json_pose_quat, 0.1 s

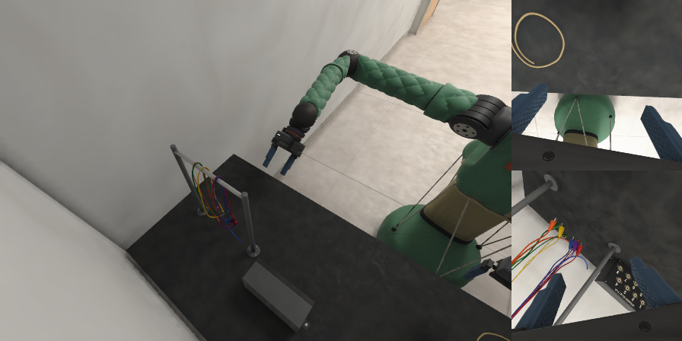R 762 -607 186, 78 12 -62, -61 42 -68, 77. L 640 41 183, 0 0 -100, 0 -100 0, 110. Base. Camera 1134 -226 849, -37 -50 -79, -76 65 -5
{"right": {"position": [0.762, -0.607, 0.186], "rotation": [0.394, -0.507, 0.744, -0.188], "gripper": 0.077}, "left": {"position": [0.640, 0.041, 0.183], "rotation": [0.001, -1.000, 0.000, 0.001], "gripper": 0.110}, "base": [0.000, 0.000, 0.000]}

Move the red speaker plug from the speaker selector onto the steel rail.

{"done": true}
